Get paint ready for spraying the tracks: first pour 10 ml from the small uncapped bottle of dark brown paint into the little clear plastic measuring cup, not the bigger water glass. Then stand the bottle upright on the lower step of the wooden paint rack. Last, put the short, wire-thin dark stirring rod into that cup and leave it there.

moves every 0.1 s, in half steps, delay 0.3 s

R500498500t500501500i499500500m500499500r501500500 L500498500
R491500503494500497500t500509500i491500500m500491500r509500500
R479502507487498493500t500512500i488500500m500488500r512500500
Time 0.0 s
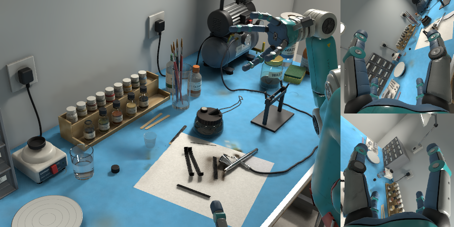C533 R547608488411506455455488588126t500427623i572500623m500572623r428500623e615672502 L513627350480507598597511520126t500573623i573500623m500427623r427500623e568675277

R479502507487498493500t500511499i489500499m500489499r511500499
Rt500508499i490500499m500490499r510500499
Rt500506500i489500500m500489500r511500500
Rt500505500i488500500m500488500r512500500
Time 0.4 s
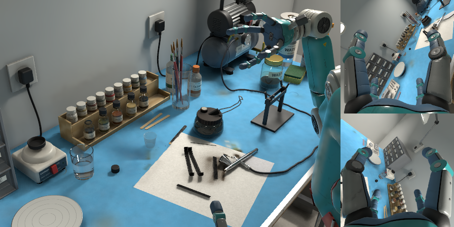C533 R543608489412507454453496588108t500439623i561500624m500561624r439500624e614672503 L513627350480507598597510520126t500573623i573500623m500427623r427500623e568675277

R500498500t500505500i488500500m500488500r512500500
Rt500506500i488500500m500488500r512500500
Rt500508500i488500500m500488500r512500500
R503496500t500509500i489500500m500489500r511500500
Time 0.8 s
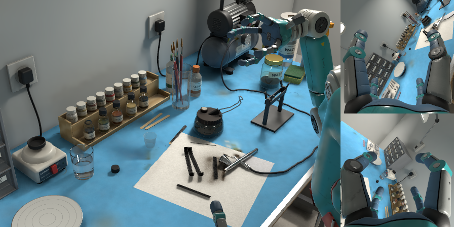C533 R543608489412507454453497588086t500447623i546500623m500546623r454500623e614672503 L513627350480507598597511520126t500573623i573500623m500427623r427500623e568675277

Rt500509500i495500500m500495500r505500500
R500496500t500511500i496500500m500496500r504500500
Rt500503500i494500499m500494499r506500499
Rt500514497i477500493m500477493r523500493
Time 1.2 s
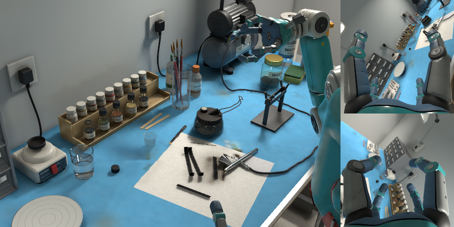C533 R543608489412507454453497588066t500456623i536500623m500536623r464500623e614671503 L513627350480507598597511520126t500573623i573500623m500427623r427500623e568675277

Rt500503500i499500500m500499500r501500500
Rt500512498i489500497m500489497r511500497
R499500501497500500500t500498501i511500503m500511503r489500503
R491500503494500497500t500498501
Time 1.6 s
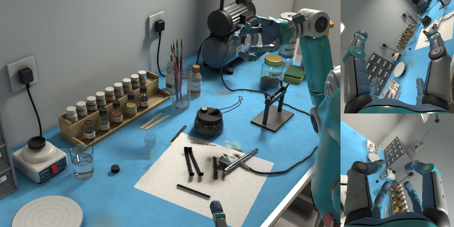C533 R543608489412507454453497588042t500468622i523500620m500523620r477500620e614671503 L513627350480507598597511520126t500573623i573500623m500427623r427500623e568675277

R483502502490498493500e486500505
R473504504485498490500e476502507
R463508505482498487500e470502506
R455512505479496484500e466500508
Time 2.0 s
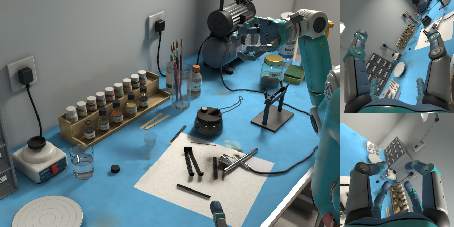C533 R541608489412507453453502588052t500467623i532500623m500532623r468500623e613671503 L513627350480507598597511520126t500573623i573500623m500427623r427500623e568675277

R448514503475496480500e460498508
R436518500472498474500e453496509
R427522496471498470500e447494509
R420526491471500467500e442494509
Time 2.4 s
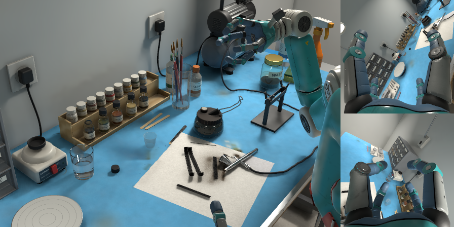C533 R531611490415510449452522585053t500467623i533500623m500533623r467500623e605671505 L513627350479507598597511520126t500573623i573500623m500427623r427500623e568675277

R414530485470500463500e439490509
R410536478471502458500e438486507
R407540473474506456500e435482507
R406544468478510454500e435480507
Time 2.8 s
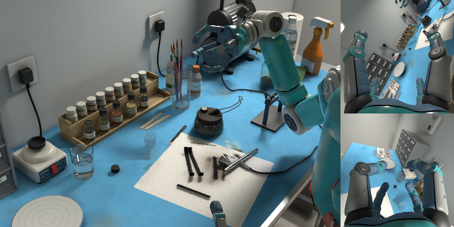C533 R513618488419519445460552576054t500467623i533500623m500533623r467500623e592669507 L513627350479507598597510520126t500573623i573500623m500427623r427500623e568675277

R409550465483512450500e433476506
R412554466487516449500e433472503
R416558467491522450500
R421560470495528452500
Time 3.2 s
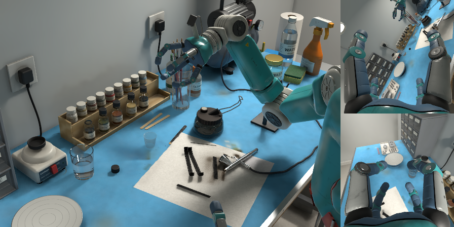C533 R492628481426538444488574567054t500467623i533500623m500533623r467500623e578665509 L513627350479507598597510520126t500573623i573500623m500427623r427500623e568675277

R428560477500532456500
R437558486505536459500e448460500
R444556496509538463500e452456502
R450552509512542469500e458458499
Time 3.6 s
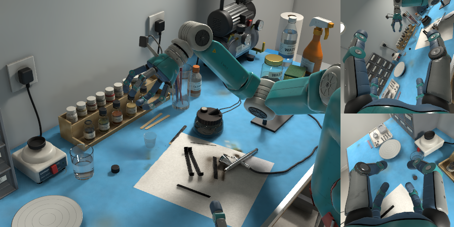C533 R475643475434561456528574562054t500467623i533500623m500533623r467500623e564657508 L513627350479507598597511520126t500573623i573500623m500427623r427500623e568675277

R457548519515544475500e462460498
R463540527517544481500e465462498
R468532536519544485500e468462498
R474524542519542491500e473464498 L503496500
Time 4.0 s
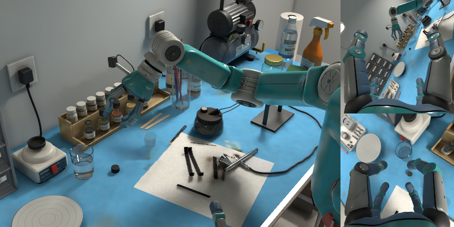C533 R463655477442579482562558553054t500467623i533500623m500533623r467500623e554648508 L513627350479507598597511520126t500573623i573500623m500427623r427500623e569675277

R479516545520540495500e479468498
R485510545520536498500e482470498
R488504545517532500500e486474500
R489500541514528503500e489478500
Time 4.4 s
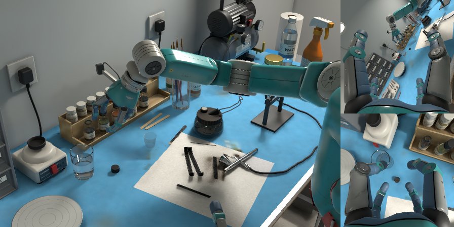C533 R456662488448584515583545535054t500467623i533500623m500533623r467500623e548640508 L513627350480507598597511520126t500573623i573500623m500427623r427500623e568675277

R492498538514524503500e489478500
R495496530511518503500e492482500
R497494523508514503500e493488498
R500494514506508503500
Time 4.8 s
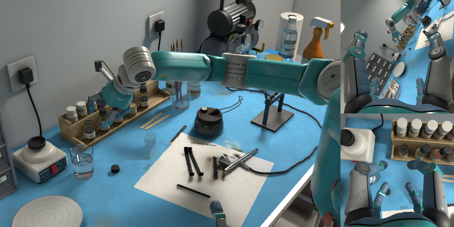C533 R454663497452581534588543522054t500467623i533500623m500533623r467500623e545635508 L513627350480507598597510520126t500573623i573500623m500427623r427500623e568675277

hold
R501498501
hold
hold
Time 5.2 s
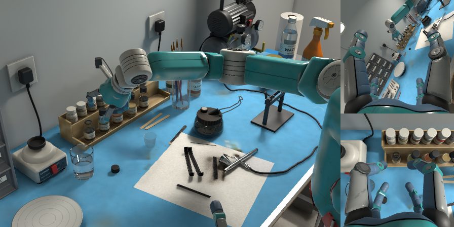C533 R453662500453579539588544519054t500467623i533500623m500533623r467500623e544633508 L513627350480507598597511520126t500573623i573500623m500427623r427500623e568675277

R500498500
R494508506
R484518512
R474530519
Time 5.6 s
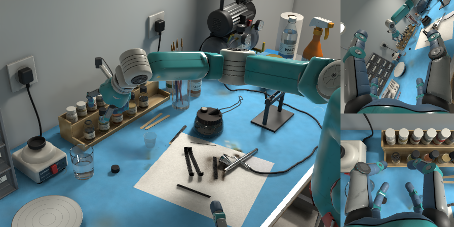C533 R453663500452579539588544519054t500467623i533500623m500533623r467500623e544633508 L513627350480507598597510520126t500573623i573500623m500427623r427500623e568675277

R466536525
R464540526
R466540525
R474538519
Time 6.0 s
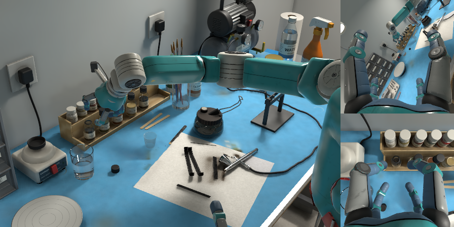C533 R446670505453579539588543519054t500467623i533500623m500533623r467500623e542635505 L513627350480507598597510520126t500573623i573500623m500427623r427500623e568675277

R483532514
R491528508
R496528504
R498528504
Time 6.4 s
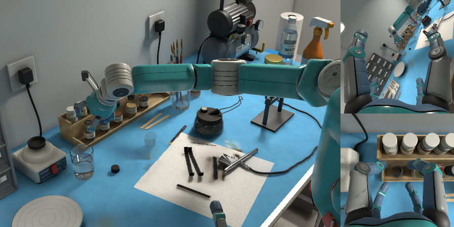C533 R441679508453579539588543519054t500467623i533500623m500533623r467500623e538638500 L513627350480507598597510520126t500573623i573500623m500427623r427500623e568675277

R500528503
R500524503
R500518503
R501508501
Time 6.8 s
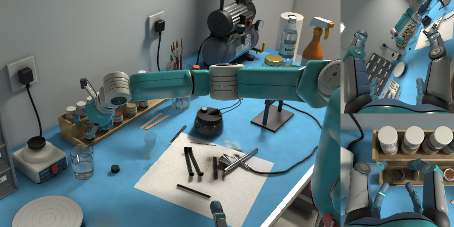C533 R440685509453579539588543519054t500467623i533500623m500533623r467500623e537640498 L513627350480507598597510520126t500573623i573500623m500427623r427500623e568675277

hold
hold
Rt500508500i491500500m500491500r509500500
Rt500512500i488500500m500488500r512500500
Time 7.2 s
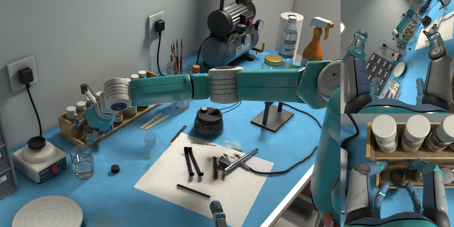C533 R440688509452579539588543519054t500467623i533500623m500533623r467500623e537641497 L513627350480507598597510520126t500573623i573500623m500427623r427500623e568675277

Rt500512500i487500500m500487500r513500500
Rt500505499i495500499m500495499r505500499
Rt500505497i491500496m500492496r508500496
R500498500t500511495i483500492m500483492r516500492
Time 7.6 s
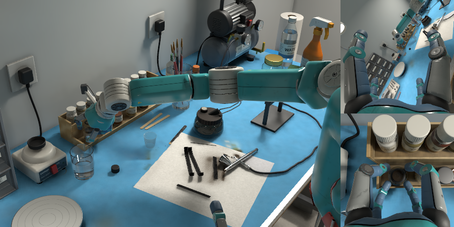C533 R440687509452579539588544519034t500477624i524500624m500524624r476500624e537641497 L513627350480507598597510520126t500573623i573500623m500427623r427500623e568675277

Rt500515492i477500488m500477488r523500488
Rt500514493i478500489m500479489r522500489
Rt500513494i479500490m500479489
Ri480500490
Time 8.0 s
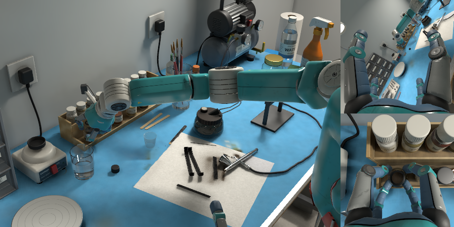C533 R440688509453579539588543519030t500479622i522500622m500522622r478500622e537641497 L513627350480507598597510520126t500573623i573500623m500427623r427500623e568675277

Rm500478489
hold
hold
R503480500
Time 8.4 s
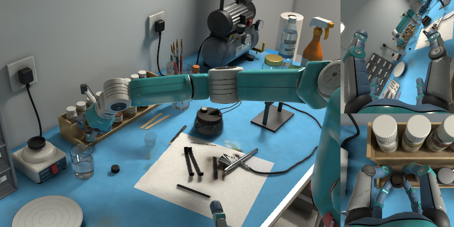C533 R440688509452579539588543519030t500479622i522500622m500522622r478500622e537641497 L513627350480507598597510520126t500573623i573500623m500427623r427500623e568675277

R503460500
R504446499
R506440494
R513428490499502499500
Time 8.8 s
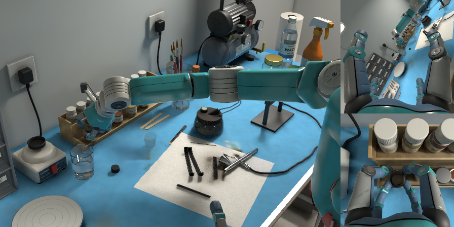C533 R440682509452579539588544519030t500479622i522500622m500522622r478500622e537640498 L513627350480507598597510520126t500573623i573500623m500427623r427500623e568675277

R519420488496504498500
R526430484490512498500
R533448485483520494500
R533472488479526492500
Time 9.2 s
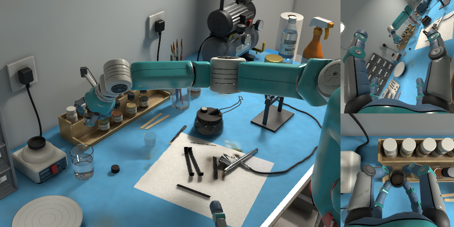C533 R442669507453579539588543517030t500479622i522500622m500522622r478500622e538634502 L513627350480507598597510520126t500573623i573500623m500427623r427500623e568675277

R530490491478528494500
R530498491476528492500
R530498494478528491500
R528498492478528491500
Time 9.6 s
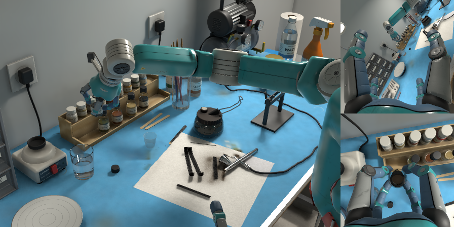C533 R449663505464587534591540495030t500479622i522500622m500522622r478500622e538631503 L513627350480507598597510520126t500573623i573500623m500427623r427500623e568675277

R528498492476528492500e500510497
R530498494476528492500
R531500495478528491500
R533500494479526492500
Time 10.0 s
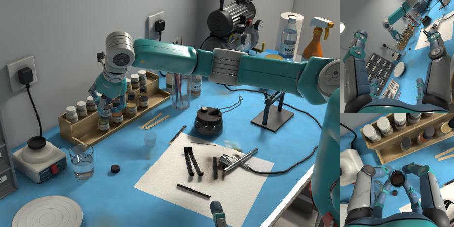C533 R456663503477595523589530466030t500479622i522500622m500522622r478500622e538632502 L513627350480507598597510520126t500573623i573500623m500427623r427500623e568675277

R534504492478526494500
R537512492476528492500
R540520492478528491500e524506519
R541526491479528492500e533498529
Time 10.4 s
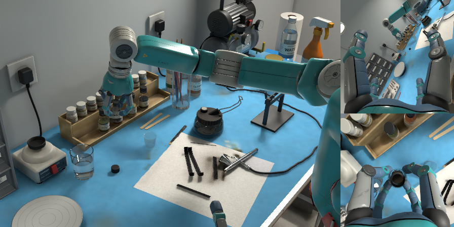C533 R463664501485598511582519446030t500479622i522500622m500522622r478500622e540634504 L513627350480507598597511520126t500573623i573500623m500427623r427500623e568675277

R543528490478528494500e539504529
R545530490476528492500t500512495i480501491m499478489r522501489
R544528491476528492500
R538526491480524494500
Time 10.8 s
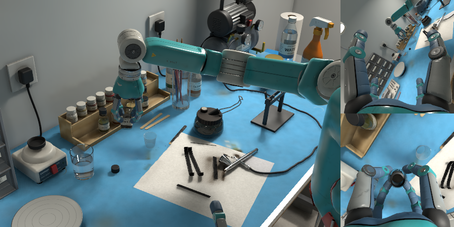C533 R472671498491600497569503428030t500479622i522500622m500522622r478500622e546635509 L513627350480507598597510520126t500573623i573500623m500427623r427500623e568675277

R533522494483520494500
R524514496487514495500
R514508497493508498500
R506502497497504500500i480501491m499478489r522501489
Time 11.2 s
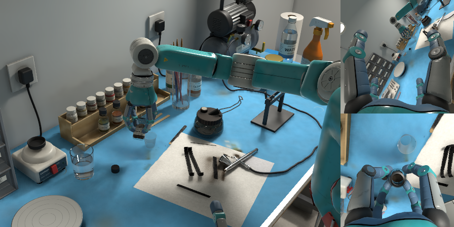C533 R480677496495598482554488417030t500479622i522500622m500522622r478500622e554640512 L513627350480507598597510520126t500573623i573500623m500427623r427500623e568675277

Ri480501491m499478489r522501489
Ri480501491m499478489r522501489
Ri480501491m499478489r522501489
R503498500i480501491m499478489r522501489
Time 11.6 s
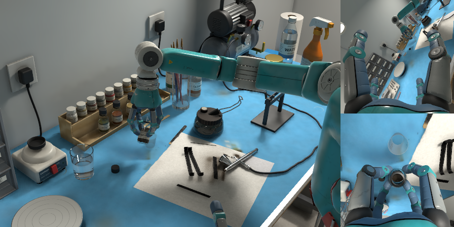C533 R482679496495598479551485415030t500479622i522500622m500522622r478500622e556641513 L513627350480507598597510520126t500573623i573500623m500427623r427500623e568675277

R503504497493500501500i480501491m499478489r522501489
R502512496487500504500i480501491m499478489r522501489
R500518497483500505500i480501491m499478489r522501489
R500522497476500507500i480502491m499478489r522501489
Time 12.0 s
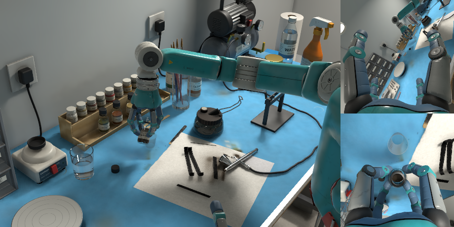C533 R482680495494597475551482416030t500479622i522500622m500522622r478500622e556642513 L513627350480507598597510520126t500573623i573500623m500427623r427500623e568675277

R500522497472500508500i480502491m499478489r522502489
R501520499470500509500i480502491m499478489r522502489
R501516499470500509500i480502491m498478489r522502489
R501512499472500508500i480502491m498478489r522502489
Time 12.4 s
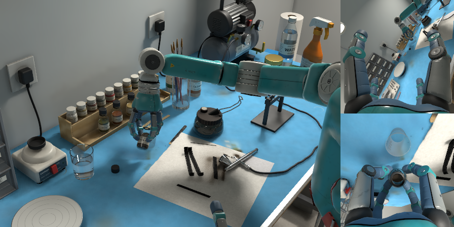C533 R482685494489590458552469421030t500479622i522500622m500522622r478500622e559646512 L513627350480507598597510520126t500573623i573500623m500427623r427500623e568675277

R501508501474500508500i480502491m498478489r522502489
R501506501476500507500t500514494i478500489
R501502501479500507500
R501500499480500505500
